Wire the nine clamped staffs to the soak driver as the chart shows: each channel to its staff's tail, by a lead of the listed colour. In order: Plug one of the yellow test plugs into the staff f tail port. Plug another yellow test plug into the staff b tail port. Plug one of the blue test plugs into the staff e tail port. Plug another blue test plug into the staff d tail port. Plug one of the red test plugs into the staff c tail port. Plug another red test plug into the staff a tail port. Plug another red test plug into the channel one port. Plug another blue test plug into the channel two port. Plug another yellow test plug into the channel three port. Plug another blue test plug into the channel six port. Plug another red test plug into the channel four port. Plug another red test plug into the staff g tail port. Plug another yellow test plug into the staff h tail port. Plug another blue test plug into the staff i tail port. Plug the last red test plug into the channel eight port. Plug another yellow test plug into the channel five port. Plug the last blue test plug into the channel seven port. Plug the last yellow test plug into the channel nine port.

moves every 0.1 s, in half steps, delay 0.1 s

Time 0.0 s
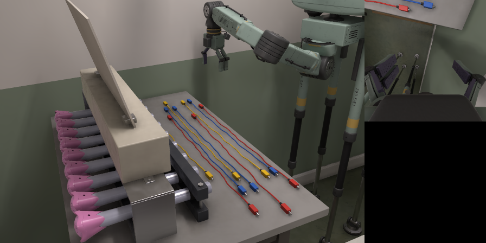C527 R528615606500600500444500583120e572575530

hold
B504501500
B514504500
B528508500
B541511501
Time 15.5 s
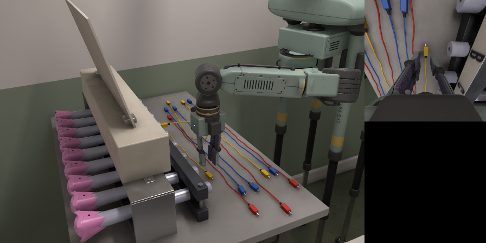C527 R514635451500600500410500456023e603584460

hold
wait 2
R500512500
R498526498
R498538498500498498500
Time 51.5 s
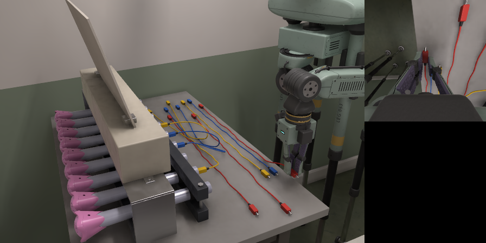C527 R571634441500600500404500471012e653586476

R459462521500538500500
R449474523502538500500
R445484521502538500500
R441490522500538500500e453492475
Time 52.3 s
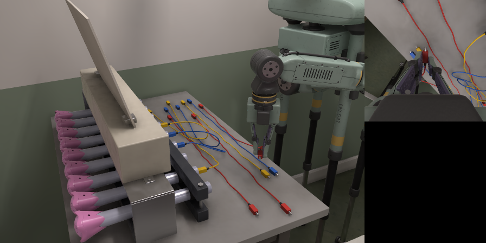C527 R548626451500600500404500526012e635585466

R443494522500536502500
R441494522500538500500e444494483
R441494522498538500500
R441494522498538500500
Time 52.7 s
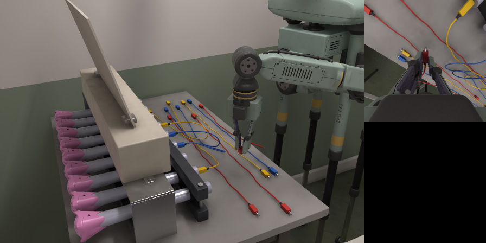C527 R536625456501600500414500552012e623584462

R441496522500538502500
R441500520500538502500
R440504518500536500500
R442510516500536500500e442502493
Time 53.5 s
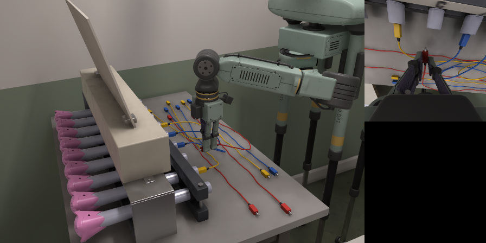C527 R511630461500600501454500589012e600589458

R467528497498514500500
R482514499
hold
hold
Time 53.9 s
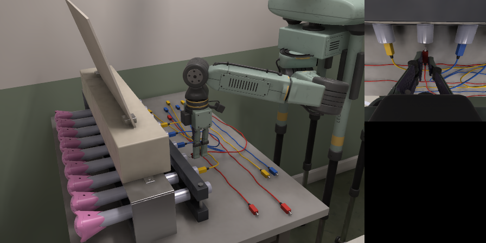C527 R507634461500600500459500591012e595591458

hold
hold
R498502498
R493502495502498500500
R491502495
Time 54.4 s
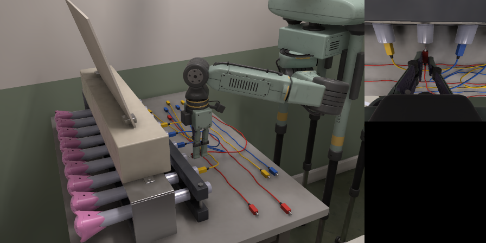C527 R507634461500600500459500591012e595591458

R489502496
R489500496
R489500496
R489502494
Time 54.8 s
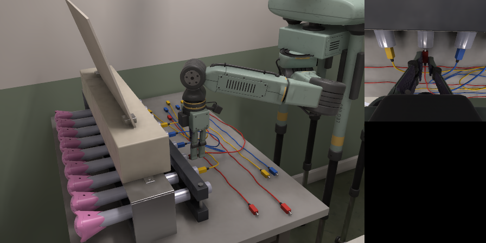C527 R505634460501600501458500591012e593591458

R487502494e490496502
R485502492e488494502
R482502491e488496502
R480502491
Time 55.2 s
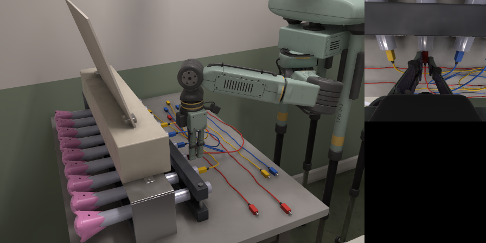C527 R503634459501600501459500591012e591591458

R482502491
R478502489
R498502498498500502500
hold
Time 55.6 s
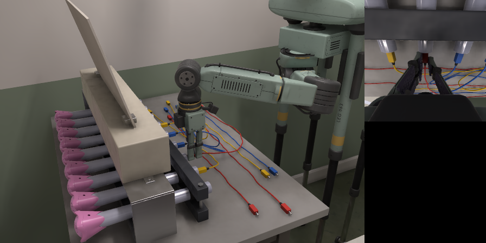C527 R503634459503600502459500591012e590591458

hold
hold
hold
hold
R498500500499500504500
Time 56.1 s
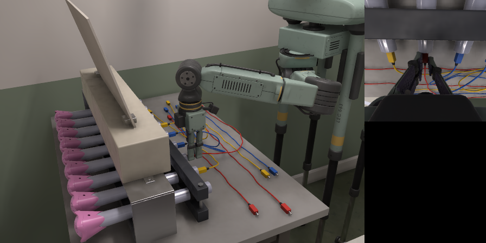C527 R503634459502600501459500591012e590591458

R500500500
R502500500
hold
hold
hold
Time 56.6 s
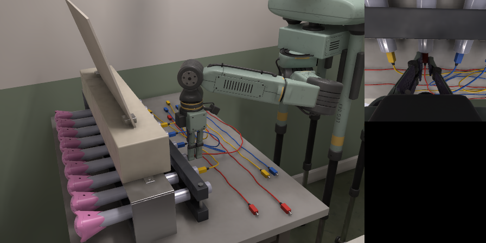C527 R503634459500600500459500591012e592591458

R500500500500500500511
hold
hold
hold
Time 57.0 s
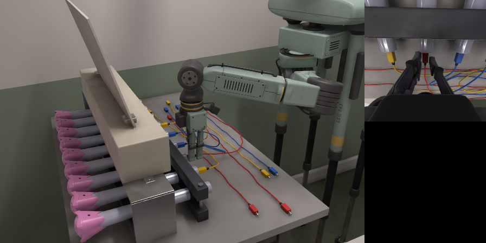C527 R503634459500600500459500591023e592591458

R502496502
R511476506
R521458507500496500500
R531454493500484500500
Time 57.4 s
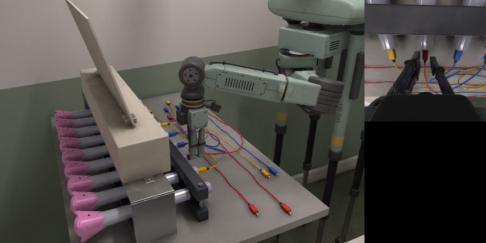C527 R505630460500600500458500591023e593589458

R538464475500472500500e533474505
R538480461500466500500
R537488453500462498500
R536494451500460498500
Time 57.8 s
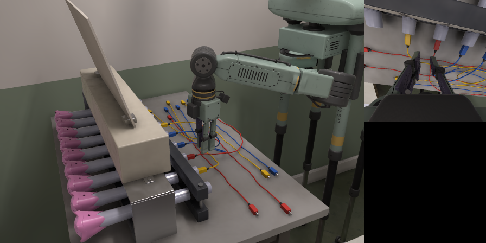C527 R513624453500600500438500579023e600586459

R534498450500460500500
R536500449500462500500e531494503
R534502450500462500500e527492504
R532500450500462500500
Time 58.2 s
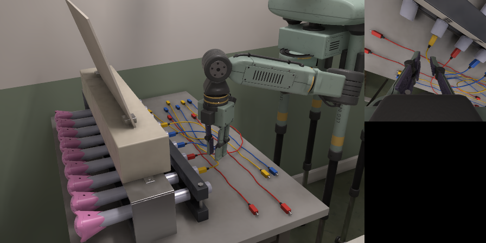C527 R520624442500600500418500558023e606585459

R534500450500462500500
R534500452500462500500
R533500452500462498500
R532500450500462498500e517492505
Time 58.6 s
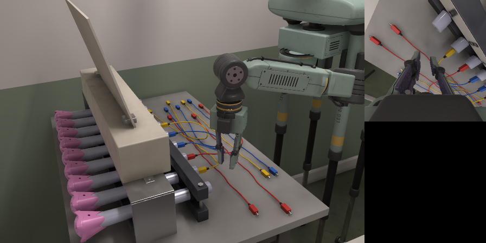C527 R528624432500600501405500532023e610585460

R534500450498462500500
R536502449498460500500
R534504450500460500500
R532510450500462500500
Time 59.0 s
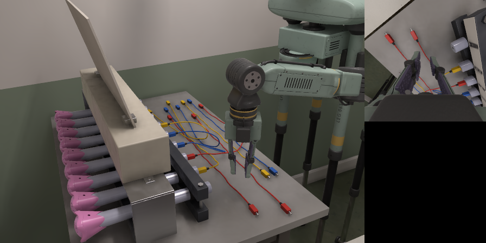C527 R535624421500600501400500504023e613585460

R531516454500462498500e506500501
R523532466500462498500
R513542482498464500500
R505544493498470500500
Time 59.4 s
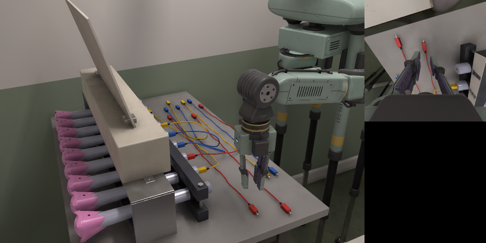C527 R540631414500600501403500476023e615587460

R502532498500480500500
R500518500500488500500
hold
hold
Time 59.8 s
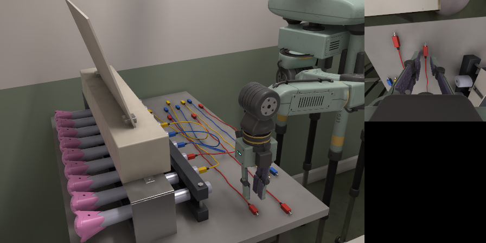C527 R540635413500600500406500466023e616589459

hold
hold
R498512500
R498526500500498500500
R500536500500496500500e506510499
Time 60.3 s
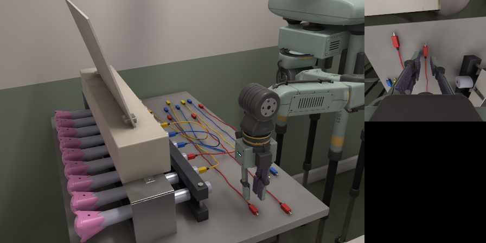C527 R540638414500600500406500466023e616590459

R500538500498496500500
R500532500
R500526500
hold
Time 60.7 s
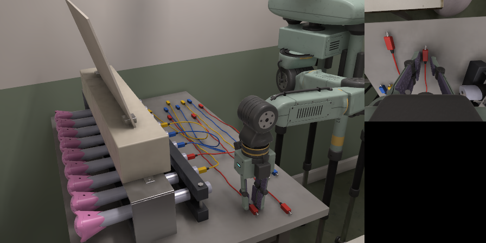C527 R540644413500600500407500464023e617593459

R500504500
hold
R500502500500500500477
hold
hold
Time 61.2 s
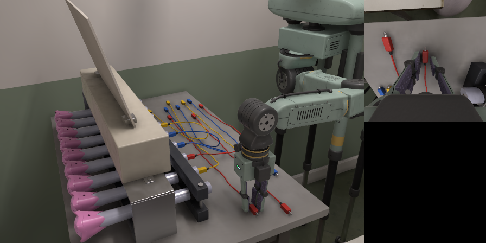C527 R540645413500600500407500464019e617593459

hold
hold
hold
hold
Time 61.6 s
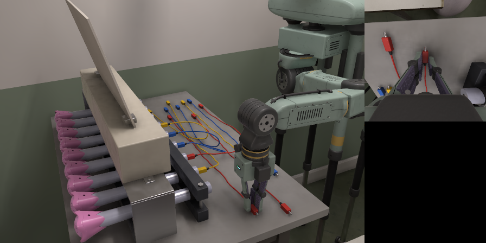C527 R540645413500600500407500464012e618593459

hold
R498476502
R499456506500504500500
R497454507500518500500
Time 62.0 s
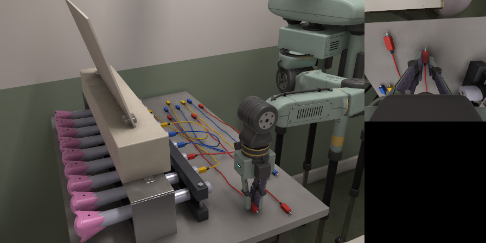C527 R539640414500600499406500465012e617591459

R499468504502530500500
R498474502502536500500e494484503
R499474504500536500500e496484503
R497472507500536500500
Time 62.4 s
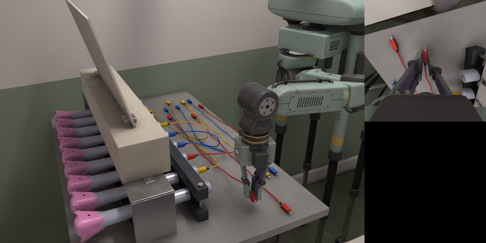C527 R539634415500600500401500489012e616588460

R495474507500536500500
R493476509500538500500
R494476513500536500500
R494478515500536500500
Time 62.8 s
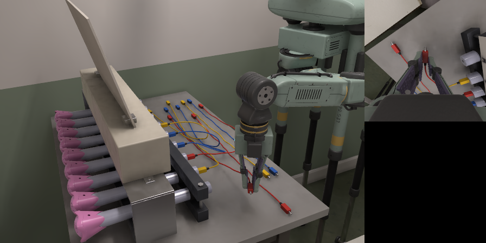C527 R538629417500600500401500516012e615587460

R493480517500536500500e496488503
R489486520500536500500
R487490520500536500500
R485496521500536500500
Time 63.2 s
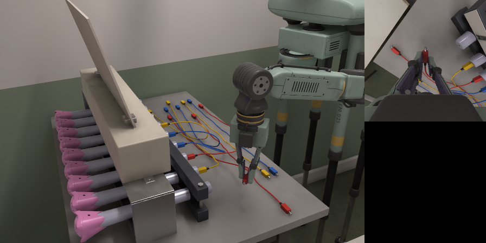C527 R536625421500600500409500541012e615586460

R483500521500538500500
R481504519500536500500
R481508517500536500500e489502498
R480512513500538500500
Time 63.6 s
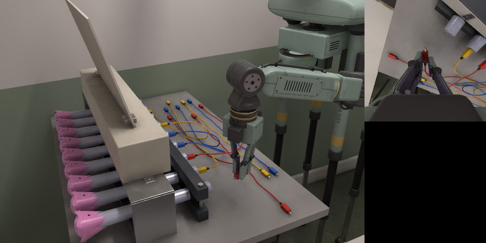C527 R532626425500600500423500564012e613587459

R479514510500538500500
R479516506500536500500
R480518501500536500500
R479518497500536500500
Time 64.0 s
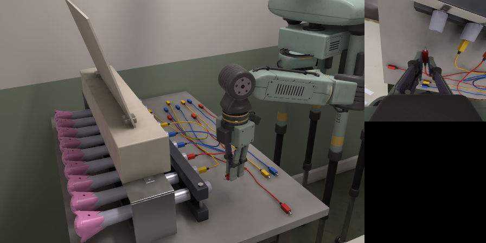C527 R528629427500600500444500583012e610590458

R479518495500534500500e483508497
R479520495500524500500
R479520497500512500500
R486514498
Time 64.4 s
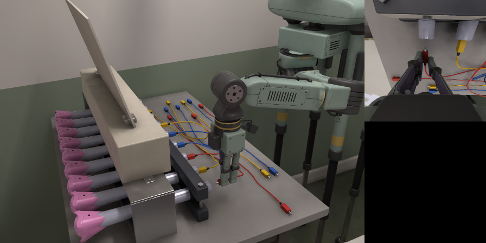C527 R523633426500600500459500591012e606592458

R494506499498502500500
R500500500
hold
hold
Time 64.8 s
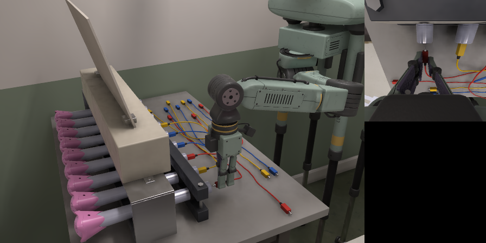C527 R523634426500600499460501592012e605592457

hold
R498500498502498500500
R495498497502494500500
R491500495
R491500493
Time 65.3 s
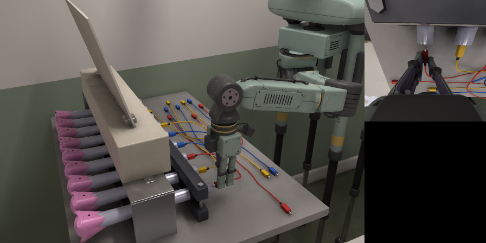C527 R522634425500600500458500591012e604592457

R489500494
R489500496
R489500494
R487500494
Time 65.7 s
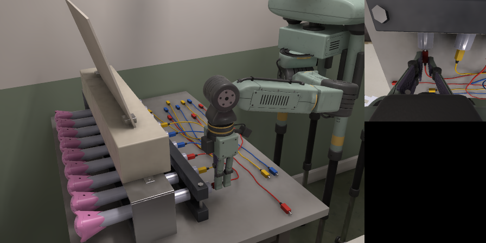C527 R520634424501600501458500591012e601592457

R485500492
R483500493
R480500491
R480500491
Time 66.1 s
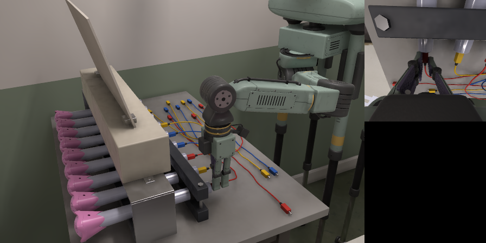C527 R519634424502600501458500591012e599592457

R478500489
R498502500498500502500
R500500500
hold
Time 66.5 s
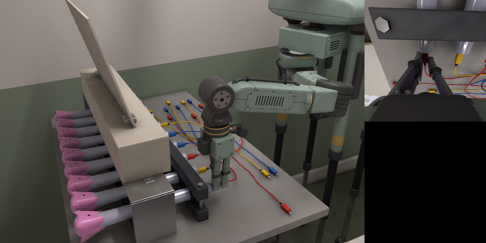C527 R519634424502600501458500591012e599593457

R498500500500500502500
hold
hold
R500498500498500502500
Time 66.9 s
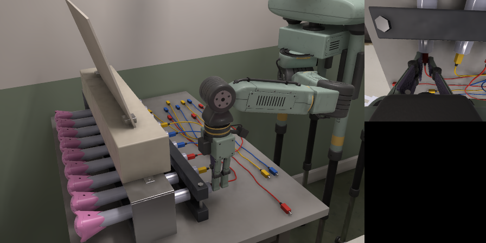C527 R519634424501600501457500591012e599593457

R502498502
hold
hold
R502498502500500500511
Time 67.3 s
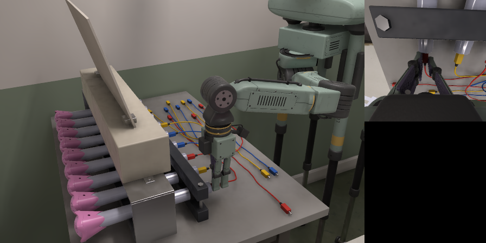C527 R519634424500600500457500590012e600593457

hold
hold
hold
R500498500
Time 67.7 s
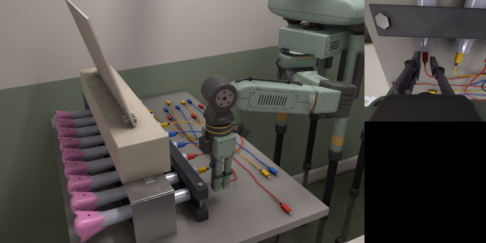C527 R519634424500600500457500590023e600593457

R509478505
R518458513500502500500e522466509
R519452543500512502500e535450512
R515458575500522500500e537460512
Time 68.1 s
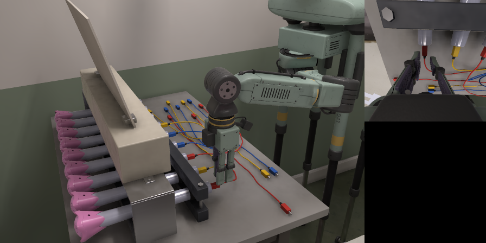C527 R522627428500600500461500592023e604587459

R504476597502530500500e528480508
R497490606502532500500e519494503
R494498609502532500500e512496502
R492500611502532500500
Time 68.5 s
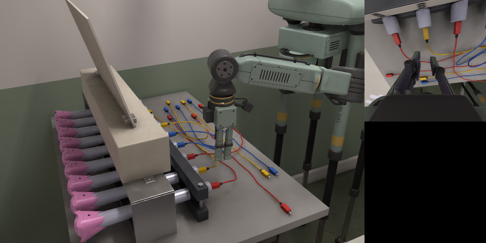C527 R522624449500600500481500598023e609584460

R493500613502534500500
R492500611502534500500
R493502613502532500500e480498499
R492502611502532500500e476490502
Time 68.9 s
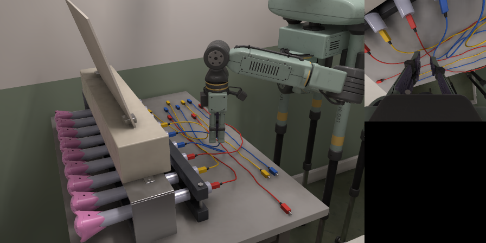C527 R521624472500600500505500600023e608584460

R492502611502532500500
R492504611502534500500
R491504613502534500500
R490504609502532500500e446490505
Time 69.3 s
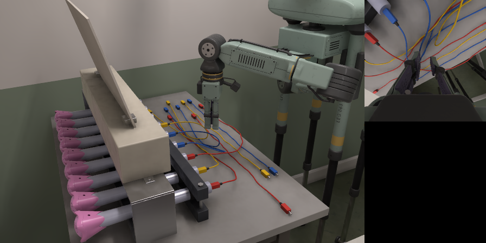C527 R519624495500600500529500596023e600583460

R492504611502532500500e440486508
R493504613502532500500e437488509
R493504613502532500500e427488514
R492504611502534500500e418494518
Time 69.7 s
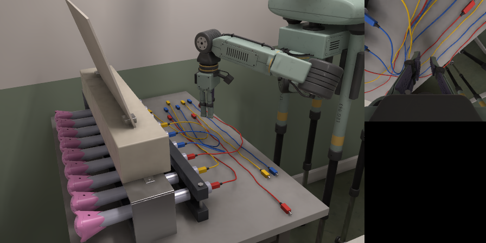C527 R518625519500600500550500587023e586579462

R492502611502534500500e408504521
R492504611502532500500
R492504611502532500500
R492504609502532500500
